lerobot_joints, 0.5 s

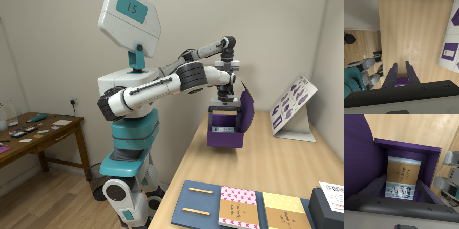R joints 111 10 -109 84 -67 78 -20, 469 -10 80, 0 0 -100, -100 3 0, 108. L joints 116 41 -93 83 -72 106 -46, 490 245 221, -1 0 -100, 100 0 -1, 29. Torso joints 390. Base. Camera 383 -880 498, -17 92 -35, 99 16 -4
{"right_j1.pos": 111.4, "right_j2.pos": 10.1, "right_j3.pos": -108.8, "right_j4.pos": 83.7, "right_j5.pos": -67.1, "right_j6.pos": 78.4, "right_j7.pos": -20.5, "right_grip.pos": 84, "left_j1.pos": 115.8, "left_j2.pos": 41.3, "left_j3.pos": -93.0, "left_j4.pos": 83.1, "left_j5.pos": -71.7, "left_j6.pos": 106.2, "left_j7.pos": -46.1, "left_grip.pos": 23, "t1.pos": 389.7, "forward.pos": 0.0, "left.pos": 0.0, "turn_left.pos": 0.0}

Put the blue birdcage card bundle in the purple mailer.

{"right_j1.pos": 116.5, "right_j2.pos": 25.8, "right_j3.pos": -110.4, "right_j4.pos": 95.6, "right_j5.pos": -66.9, "right_j6.pos": 80.5, "right_j7.pos": -24.2, "right_grip.pos": 86, "left_j1.pos": 115.7, "left_j2.pos": 41.3, "left_j3.pos": -93.1, "left_j4.pos": 83.2, "left_j5.pos": -71.7, "left_j6.pos": 106.1, "left_j7.pos": -46.0, "left_grip.pos": 23, "t1.pos": 390.7, "forward.pos": 0.0, "left.pos": -0.1, "turn_left.pos": 0.0}
